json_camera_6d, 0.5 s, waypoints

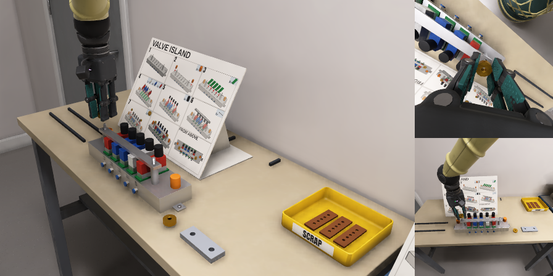R -271 -72 1085, 0 89 45, -85 -23 47, 25. Camera 570, 0 -89 -45
{"arm": {"position": [-0.271, -0.072, 1.085], "rotation": [-0.528, 0.381, -0.759, -0.849, -0.234, 0.473], "gripper": 0.025}}

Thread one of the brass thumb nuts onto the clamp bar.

{"arm": {"position": [-0.272, -0.055, 1.095], "rotation": [-0.416, 0.410, -0.812, -0.909, -0.186, 0.372], "gripper": 0.000}}
